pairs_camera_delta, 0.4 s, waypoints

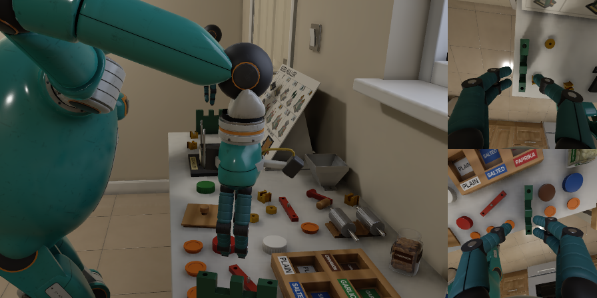R 18 126 610, -3 95 32, -17 31 -94, 35, tips 0 -27 145, 12 25 147, -12 25 147. L -48 -186 1606, -2 95 32, 18 32 -93, 35, tips 0 27 146, 12 -26 147, -12 -26 147. Base. Camera 1284, 2 -95 -32

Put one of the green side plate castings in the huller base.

R: position x=+1 y=+26 z=-11 rotation rx=-0.1 ry=+0.6 rz=+0.3 grip=+1 thumb thumb_x=+0 thumb_y=+0 thumb_z=+0 index index_x=+0 index_y=+0 index_z=+0 middle middle_x=+0 middle_y=+0 middle_z=+0 | L: position x=+0 y=+0 z=+0 grip=+1 thumb thumb_x=+0 thumb_y=+0 thumb_z=+0 index index_x=+0 index_y=+0 index_z=+0 middle middle_x=+0 middle_y=+0 middle_z=+0
